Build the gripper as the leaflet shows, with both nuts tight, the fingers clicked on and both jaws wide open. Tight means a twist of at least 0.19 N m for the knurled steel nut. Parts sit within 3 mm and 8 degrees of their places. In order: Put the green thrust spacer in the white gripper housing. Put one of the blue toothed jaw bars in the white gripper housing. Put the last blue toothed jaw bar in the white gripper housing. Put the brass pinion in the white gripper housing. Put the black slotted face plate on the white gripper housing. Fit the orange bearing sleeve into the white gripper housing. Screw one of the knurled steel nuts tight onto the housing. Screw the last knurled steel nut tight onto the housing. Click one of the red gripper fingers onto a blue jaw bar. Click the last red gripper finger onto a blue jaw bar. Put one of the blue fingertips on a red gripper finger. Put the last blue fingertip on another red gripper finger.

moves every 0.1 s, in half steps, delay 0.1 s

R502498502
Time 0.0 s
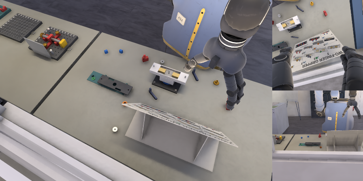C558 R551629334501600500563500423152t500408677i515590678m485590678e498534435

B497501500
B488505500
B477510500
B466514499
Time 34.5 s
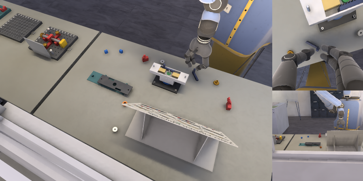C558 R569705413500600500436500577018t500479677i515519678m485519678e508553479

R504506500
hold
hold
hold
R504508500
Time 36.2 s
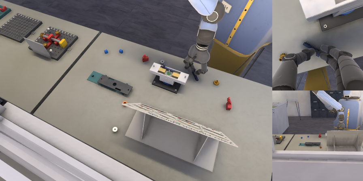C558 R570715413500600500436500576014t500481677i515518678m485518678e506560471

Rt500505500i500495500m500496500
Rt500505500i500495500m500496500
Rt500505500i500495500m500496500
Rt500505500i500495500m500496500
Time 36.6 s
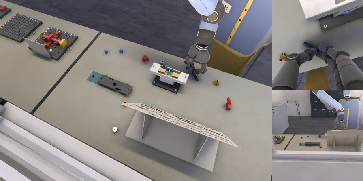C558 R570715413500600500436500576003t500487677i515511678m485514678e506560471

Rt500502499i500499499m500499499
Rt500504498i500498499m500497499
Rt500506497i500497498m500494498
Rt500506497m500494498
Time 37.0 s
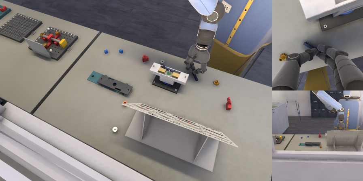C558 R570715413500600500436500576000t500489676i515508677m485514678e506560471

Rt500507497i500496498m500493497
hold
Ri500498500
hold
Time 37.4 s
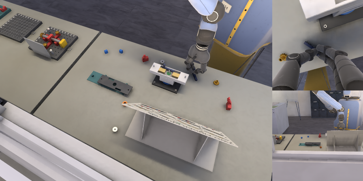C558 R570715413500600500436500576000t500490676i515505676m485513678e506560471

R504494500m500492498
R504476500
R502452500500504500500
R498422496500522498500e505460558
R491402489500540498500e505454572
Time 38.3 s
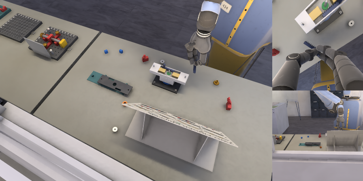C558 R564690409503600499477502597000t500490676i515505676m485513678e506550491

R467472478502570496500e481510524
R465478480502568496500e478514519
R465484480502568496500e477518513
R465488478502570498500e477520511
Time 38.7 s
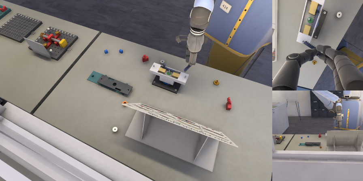C558 R556685405506600498530500595000t500490676i515505676m485513678e501552495

R465492476502570498500t500506498m500491497e479522507
R465494478502568496500e477524507
R463496478503568496500e476526505
R463502480503568496500e476528503
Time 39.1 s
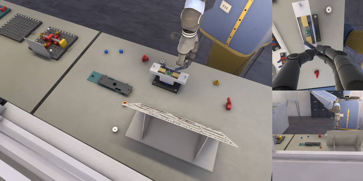C558 R548683400508600497574496567000t500489676i515505676m485513679e497557496

R467506480504562498500
R472506481502556498500
R478510487502546498500
R483512490502534498500
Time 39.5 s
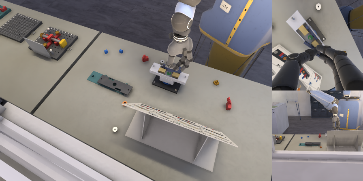C558 R540685396509599496596492526000t500489677i515505676m485513679e492563496

R489514493500522500500
R496514497500514500500e494512497
R502510498
R504504498
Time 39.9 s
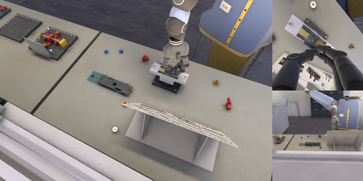C558 R538689394510599496599491511000t500489677i515505676m485513679e491565495

R502500500500500502500
hold
hold
hold
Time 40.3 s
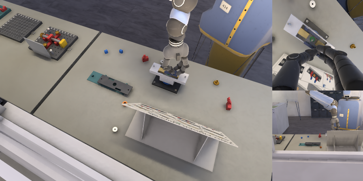C558 R538689394509599496599491511000t500489677i515505676m485513679e491565495

hold
R502502500502500504500
R502506500507500505500
R504508498507500507500
R504508498507500507500
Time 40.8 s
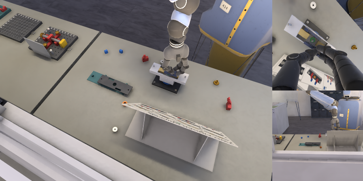C558 R537691394506600499599494511000t500489677i515505676m485513679e493564491

R502504498505500505500
hold
hold
hold
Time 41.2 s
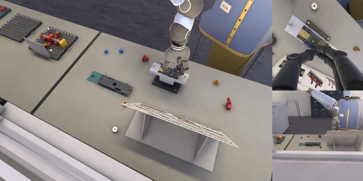C558 R537692394504600501599496510000t500489677i515505676m485513679e494564488

hold
R504498500502500500500m500491496
R504500502
R504504502
R502508500
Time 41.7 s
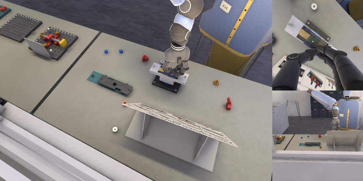C558 R537692394504600502599496510000t500489677i515505676m485513678e494564488

R502510500
R502510500
R504510500
R504508500
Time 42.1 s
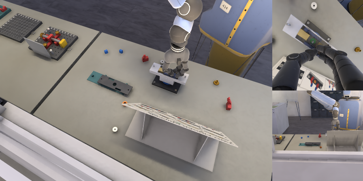C558 R537695394504600502599496510000t500489677i515505676m485513678e494566486

R502504500
hold
hold
Rt500504498m500493497
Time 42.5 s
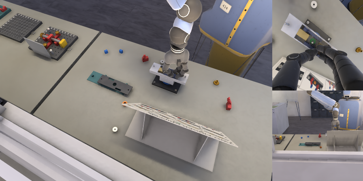C558 R537696394504600502599496510000t500489676i515505676m485513678e493566486

Rt500501499m500498499
Rt500499500i500501500m500501500
Rt500498500i500503500m500502500
Rt500497500i500504500m500503500
Rt500495500i500505500m500504500
Rt500490500i500511501m500508499
Rt500489501m500505500
Rt500491501i500508502m500501500
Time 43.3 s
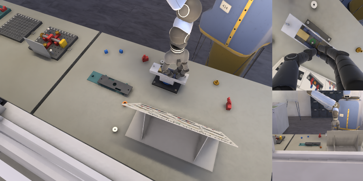C558 R537696394504600502599496510012t500482676i515513677m485520678e493566486

Rt500494501i500504501
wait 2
Rt500499500
hold
R504494500t500498500i500503500m500502500
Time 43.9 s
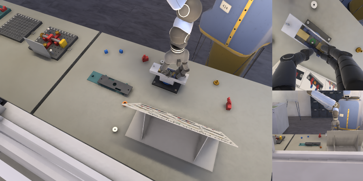C558 R537696394504600502599496510021t500476676i515519678m485520678e493566486

R504476500
R510454501500498500500t500500501e514474512
R543444503500494502500t500502500e527462505
R583448504498492502500e533466490
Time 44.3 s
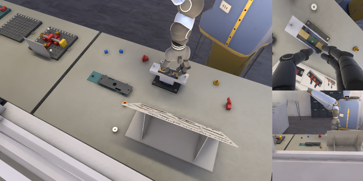C558 R539690394504600502599496511024t500475677i515521678m485521678e495563488

R607474499498490502500e532478468
R619502498500486502500e533492444
R620522496500486500500e534502431
R620530494498486500500
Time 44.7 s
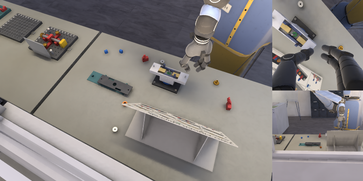C558 R566687394501600501598498522023t500476677i515522678m485522678e506557477

R617536498498486500500
R612544497498486500500
R600552496498488500500e541524419
R582554496500490500500e537526425
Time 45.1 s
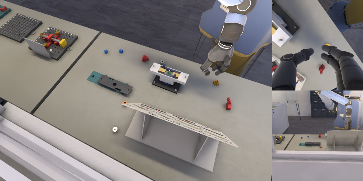C558 R587696394500600500595500531023t500476677i515522678m485522678e513559463

R560552499500492500500e523530441
R540548499e511532454
R520536500498498498500e501528472
R508526501e496520484
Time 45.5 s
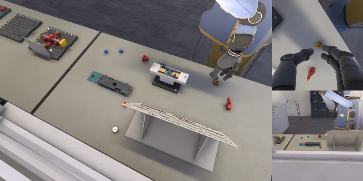C558 R599707393500600500594500535023t500476677i515522678m485522678e521564448

R504516502
R502506500500500500500
hold
hold
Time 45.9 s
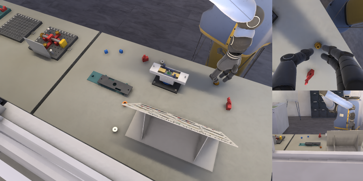C558 R599710393500600500594500535023t500476677i515522678m485522678e521567445

hold
hold
hold
R502500500
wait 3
R504506500
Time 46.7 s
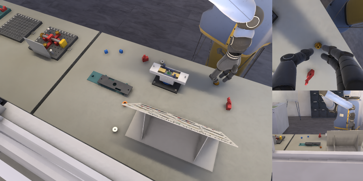C558 R599710393500600500594500535023t500476677i515522678m485522678e520567445

R504514500
R504522500
R504524500
R504520500
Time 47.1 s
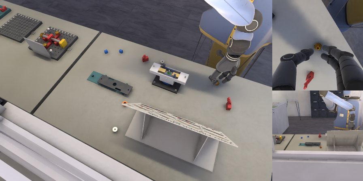C558 R599714393500600500594500535023t500476677i515522678m485522678e520569444

R502514500
R502508500
hold
hold
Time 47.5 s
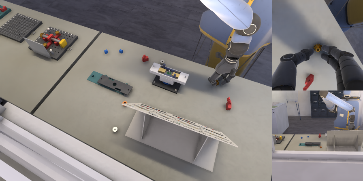C558 R599717393500600500594500535023t500476677i515522678m485522678e520572442

Rt500504500i500496500m500496500
Rt500505500i500495500m500495500
Rt500505500i500495500m500495500
Rt500505500i500495500m500495500
Rt500505500i500495500m500495500
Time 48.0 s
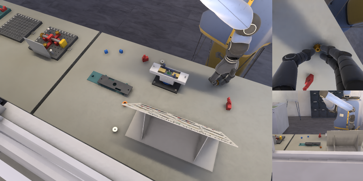C558 R599717393500600500594500535012t500482677i515517678m485516678e520572442

Rt500505500i500495500m500495500
Rt500499500i500500499m500495500
Ri500500499m500495500
Rm500495500
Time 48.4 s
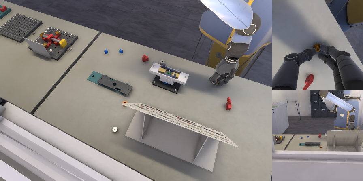C558 R599717393500600500594500535008t500483677i515516678m485510678e520572442

Rt500505499i500496499m500499499
Rt500506498i500495499m500500499
hold
hold
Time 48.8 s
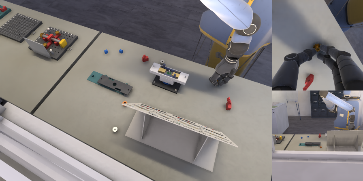C558 R599717393500600500594500535005t500485676i515516679m485509677e520572442

R500476500
R494450501
R468424506502496500500e481452563
R438408507502490500500e469444590
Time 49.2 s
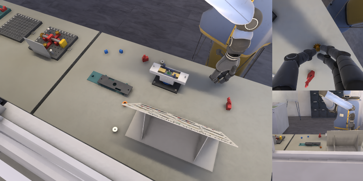C558 R598710393500600500593500536005t500486676i515516679m485509677e519569445

R415414510504486500500t500504499i500494498m500499499e456454600
R399430512506484497500t500505499e455466598
R391444511506484497500t500506498i500493497m500498499e457474594
R386450510506482499500e464480587
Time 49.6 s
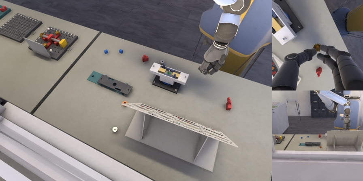C558 R574691396502600503588497547004t500486676i515516679m485508676e509557471

R384460510506482499500t500507497i500492497m500498499e469488578
R384468510504482500500i500491497e474490570
R391480511504482500500e478494555
R400488510504484500500e483498540
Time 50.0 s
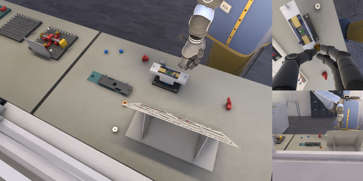C558 R551685398504600505582494557003t500487676i515517679m485506676e504555484

R420500506504488500500e487504524
R442508503502490502500
R466516500502494502500
R484518500
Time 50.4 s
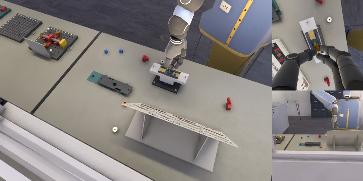C558 R534687400505600508576491565002t500487676i515517679m485506676e500556491

R496514500500498502500t500505498i500492497m500500501
Rt500503499i500494498m500502501
Rt500502499m500503501
R504498500
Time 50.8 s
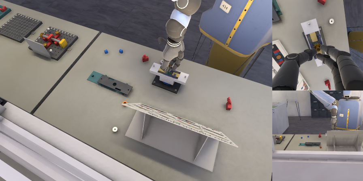C558 R533689400504600508575492565003t500486676i515517679m485507676e499557491

hold
hold
R502498500
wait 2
R504500498500504500500
R504504498502508502500
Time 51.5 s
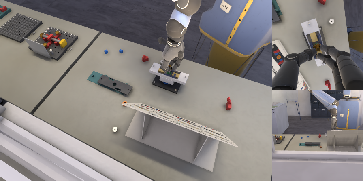C558 R533689400504600508576492565004t500486676i515516679m485509677e499557490

R504504498502508502500
R503504496500506502500
R504502498500504502500
hold
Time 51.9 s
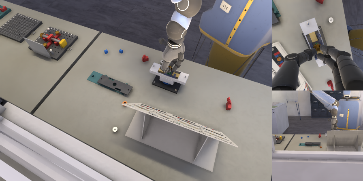C558 R533690399503600509579492561004t500486676i515516679m485509677e499558488

R504498500500502500500
hold
hold
hold
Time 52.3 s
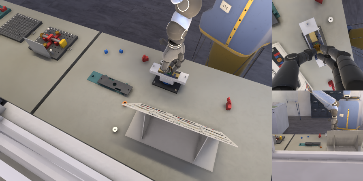C558 R533690399503600509580492560004t500486676i515516679m485509677e499558488

hold
R504500498
R504506498
R502510500
R502512502
R504512500
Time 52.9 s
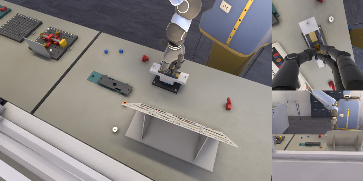C558 R533692399503600509580492560004t500486676i515516679m485509677e498560487

R504512500
R502512500
R502512500
R504512500
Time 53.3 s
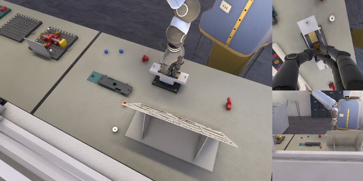C558 R533695399503600509580492560004t500486676i515516679m485509677e497561486

R504506500e498504496
Rt500503499e500502498
Rt500504499i500493498m500499500
Rm500498500
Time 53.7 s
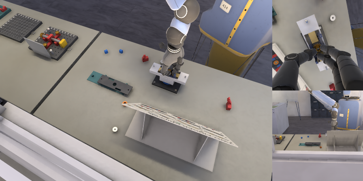C558 R533696399503600509580492560004t500486676i515517679m485509677e497561486

R504504500502500498500i500493497
Rt500501499i500495497m500502500
Rt500495500i500501498m500509501
Rt500491501i500504499m500513501
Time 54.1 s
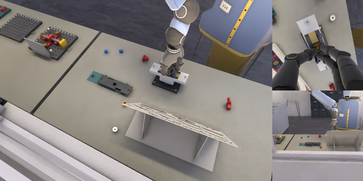C558 R533696399504600509580492559004t500486675i515517679m485509677e497561486

Rt500490502i500505500m500511501
Rt500489502
Rt500489503i500502500
Rt500490503
